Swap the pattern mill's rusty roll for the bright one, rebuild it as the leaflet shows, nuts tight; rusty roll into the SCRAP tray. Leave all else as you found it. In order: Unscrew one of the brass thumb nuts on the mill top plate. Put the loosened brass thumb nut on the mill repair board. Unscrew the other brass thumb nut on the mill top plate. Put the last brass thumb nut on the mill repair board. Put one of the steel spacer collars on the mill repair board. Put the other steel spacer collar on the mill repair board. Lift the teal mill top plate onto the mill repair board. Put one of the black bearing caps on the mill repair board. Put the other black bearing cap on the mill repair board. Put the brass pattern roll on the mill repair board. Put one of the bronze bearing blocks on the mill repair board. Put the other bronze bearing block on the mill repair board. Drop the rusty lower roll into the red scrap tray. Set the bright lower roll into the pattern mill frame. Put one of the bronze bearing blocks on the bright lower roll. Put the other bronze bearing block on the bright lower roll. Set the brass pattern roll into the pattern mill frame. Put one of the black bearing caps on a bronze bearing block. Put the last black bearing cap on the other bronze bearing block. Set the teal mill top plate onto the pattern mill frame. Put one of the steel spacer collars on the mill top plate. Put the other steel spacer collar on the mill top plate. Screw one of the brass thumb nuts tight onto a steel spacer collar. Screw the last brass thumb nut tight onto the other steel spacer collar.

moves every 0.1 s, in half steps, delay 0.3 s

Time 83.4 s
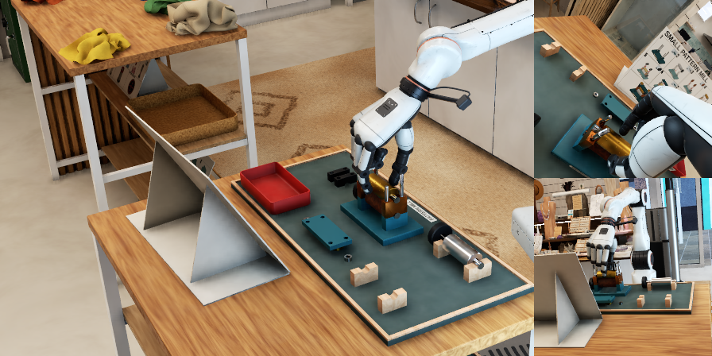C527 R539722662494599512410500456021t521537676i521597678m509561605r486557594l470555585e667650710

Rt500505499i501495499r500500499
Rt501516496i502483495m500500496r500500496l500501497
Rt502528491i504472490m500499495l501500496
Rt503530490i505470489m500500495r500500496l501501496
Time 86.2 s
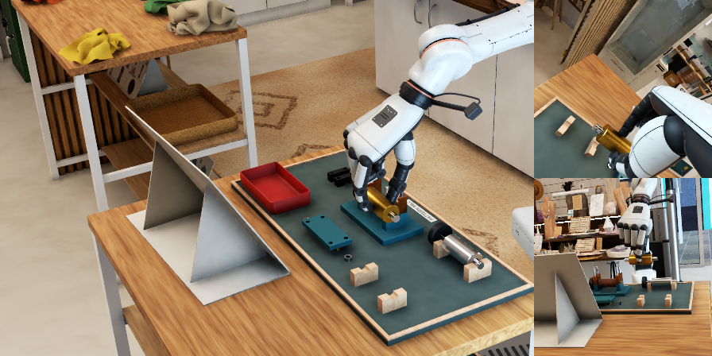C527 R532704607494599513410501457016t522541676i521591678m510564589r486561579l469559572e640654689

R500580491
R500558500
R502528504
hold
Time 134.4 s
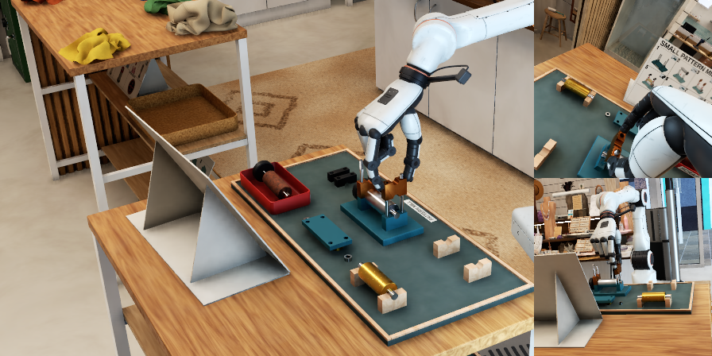C527 R544716651505599490410501457028t521532676i521599678m509564589r486561579l469559572e666650710

hold
hold
R501504502t501516497i502484497
R501502502t500505499i500495499
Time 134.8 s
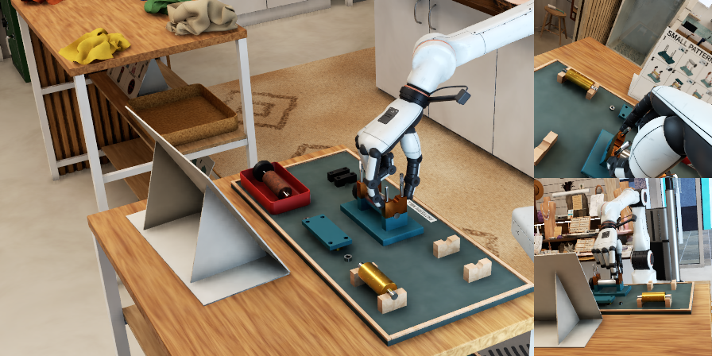C527 R544724651505599490410500457028t521532676i521599678m509564589r486561579l469559572e666650710

Rt500499500i500501500
R502498504t500499500i500501500
R502472504t500499500i500502500
R503440501t500498500i500502500
R500412491503500501500t500496500i500505500m500499502r500499502l500499502
R496408475505498502500t500503500i500498500m500498516r500496514l501496513
R487438444508498503500t501506499i501493499m500498515l501496512
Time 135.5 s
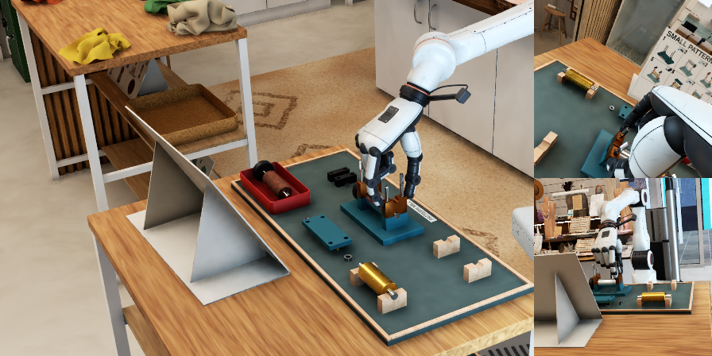C527 R544722651505599490410500457031t521530677i521601678m509564589r486561579l469559572e666650710

R479474412509500504500t500503500i500497500m500500511
R474494394509500504500t500503500i500497500
R473498392509498504500t501508499i501492499m500500498r500501498l501501498
R472502393507498505500t500501500i500498500m500500501r500500501l501500500
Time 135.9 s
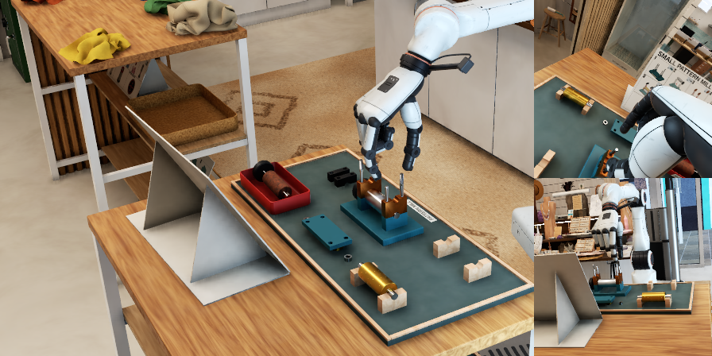C527 R542705645503600494410500457028t521531676i521601678m509561602r486557591l469555583e663650709

R473508392507500505500i499503500m500500501
R476522397507500505500t499496501
R477540404508498507500
R481566424506498508500
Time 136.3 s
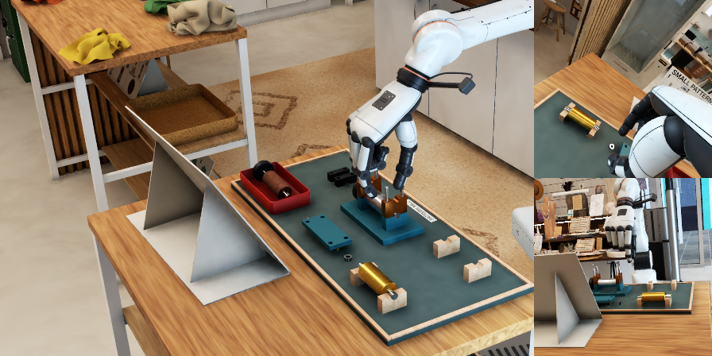C527 R536704621500600502410501457020t522537676i522595677m509561604r486558592l470556583e648651699

R487586444505498506500
R493584470505500504500
R498568488503500505500
R502536499
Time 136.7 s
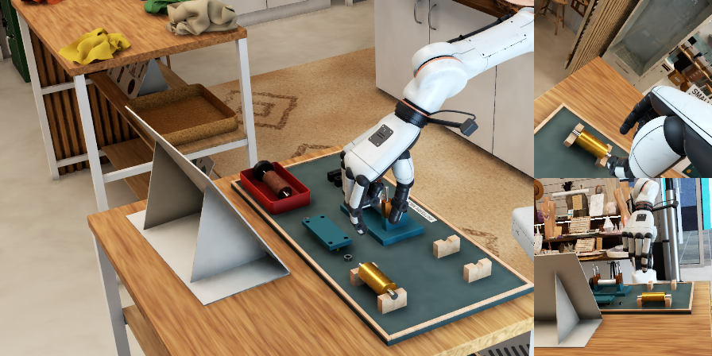C527 R530712601497600509410501456026t521533677i521600678m509562605r486557594l470555584e636656685

R502512504
hold
R502502504500500500500
hold
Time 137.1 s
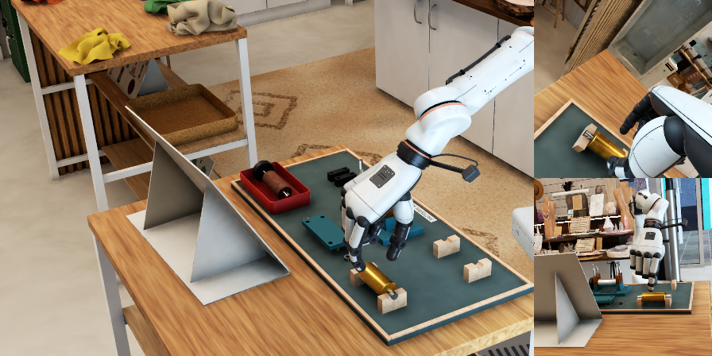C527 R529726596494599513410500456027t521533677i521600678m509562605r486557594l470555584e634658681

R501506502
R501528502
R502552504500502500500t500504500i500498500
R502552504t500506500i500496500
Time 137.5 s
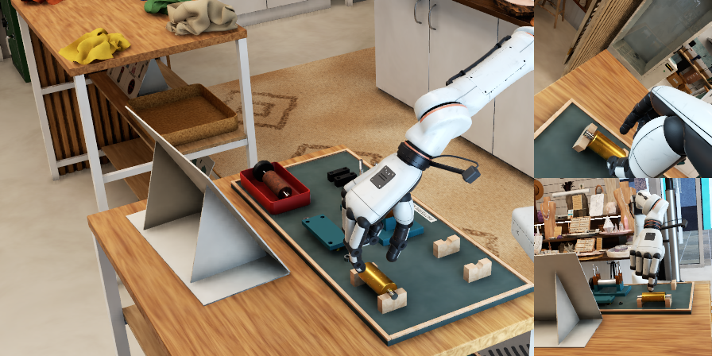C527 R529726596494599513410500456027t521533677i521600678m509562605r486557594l470555584e634658681

R502534504t500506500i500496500
R502514504t500505500i500495500
Rt500499500i500495500
Rt500499500i500495500
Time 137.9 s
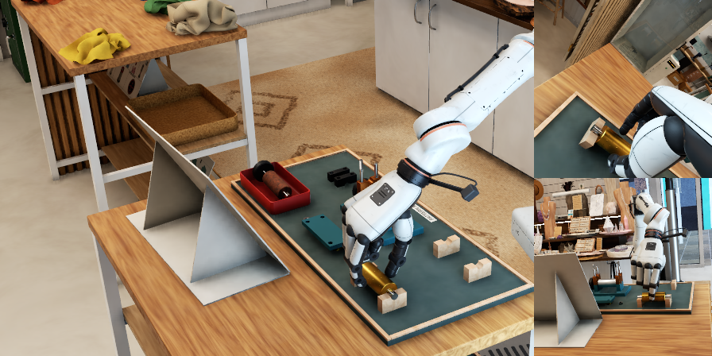C527 R529735596494599513410500457021t521537677i521598678m509562605r486557594l470555584e633658680

Ri500495500
Ri500495500
Rt500508498i500494498r500500499
Rt501520495i502483495m500500496r500500496l500501497
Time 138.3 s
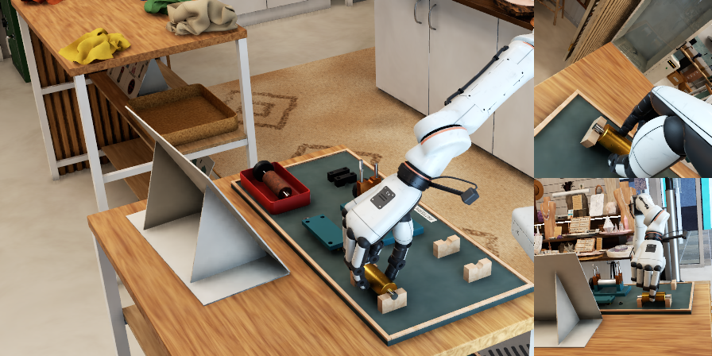C527 R529736597494599513410500457019t521537677i522592678m509562605r486557594l470555584e633658680

Rt503531491i505472490m500499495l501500496
Rt503532490i505470489m500500495r500500496l501501496
Rt503532489i505469488m500500495r500500496l501501496
Rm500500495r500500496
Rt503532490m500500496r500501496l500501497
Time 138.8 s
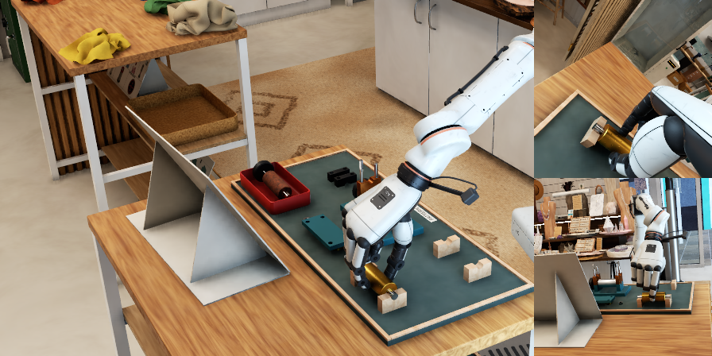C527 R529737597494599513410500457014t521540676i522590678m509561601r486557590l470556581e633658680

Rm500500496r500501496l500501497
R500498500m500500496r500501496l500501497
Rm500500496r499501496l500501497
Rm500501497
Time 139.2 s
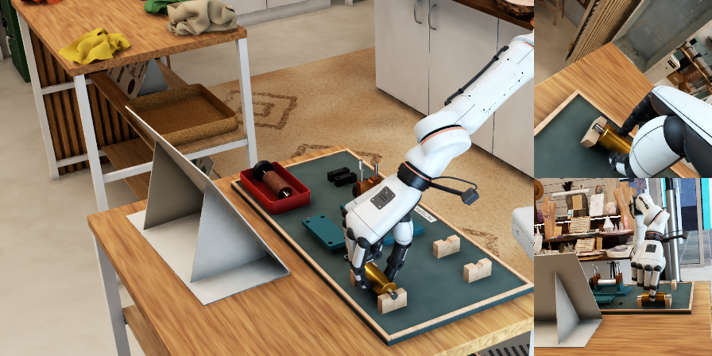C527 R529737597494599513410500457014t521540676i521590678m509562596r486557585l470557577e633658680

Rm500501497r499502498l500501498
hold
R503486501m500501499r500502499l500501499
R503466501
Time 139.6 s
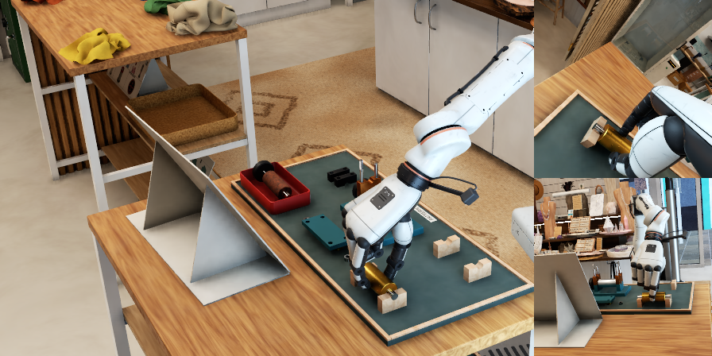C527 R529737597494599513410500457015t521540676i522590678m510562591r486558581l469559573e633659680

R502436504
R503404510
R507392521
R509394534
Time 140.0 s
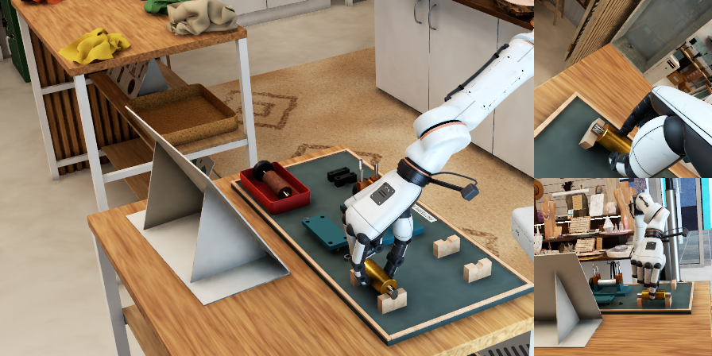C527 R529733596494599513410500457015t521540676i521590678m510563589r486560580l469560572e633658680

R510408554
R512422575
R516442591
R518464599
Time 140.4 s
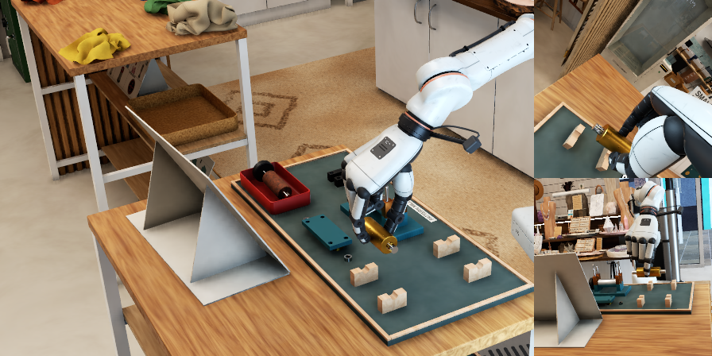C527 R530711602494599512410500457015t521540676i521590678m510563589r486560580l469560572e636656684

R518480604
R518490608
R518496608
R519498605
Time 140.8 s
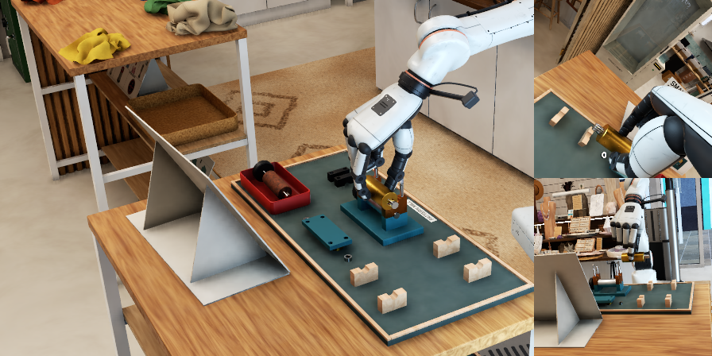C527 R533701621494599512410499457015t521540676i521590678m510563589r486560580l469560572e644652695

R519498605
R519500607
R515510589
R510524562
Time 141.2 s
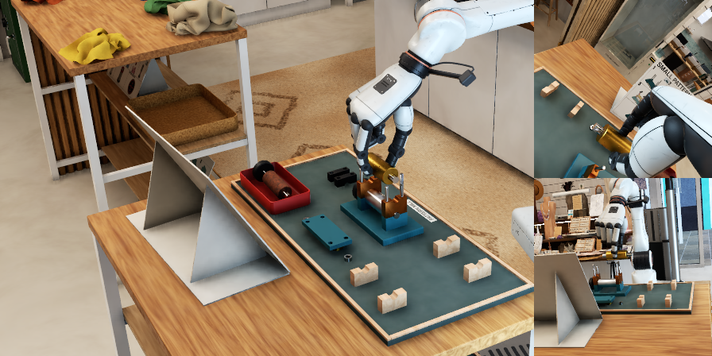C527 R536701644494599512410499457015t521540676i521590678m510563589r486560580l469560572e656650705

R506526533
R505512513
hold
hold
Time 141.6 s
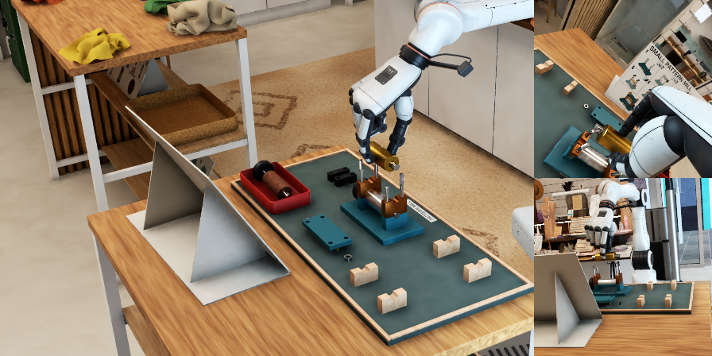C527 R539705661494599512410500457015t521540677i521590678m510563589r486560580l469560572e666650710

R501518502
R499542503
R501554502
R502552504
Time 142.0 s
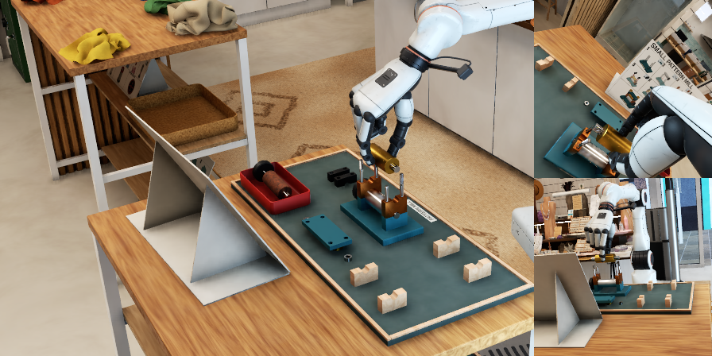C527 R539706662494599513410500457015t521540677i521590678m510563589r486560580l469560572e667650710

R504540503
R502528504
R501520502
R501520502500502500500
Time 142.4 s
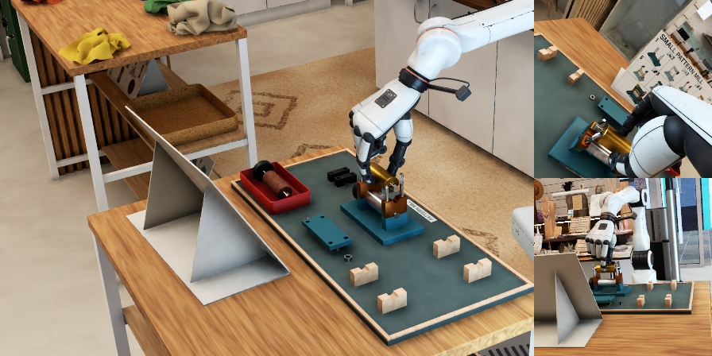C527 R539718662495599513410501457015t521540677i521590678m510563589r486560580l469560572e667650710

R504510503
hold
hold
R501498502
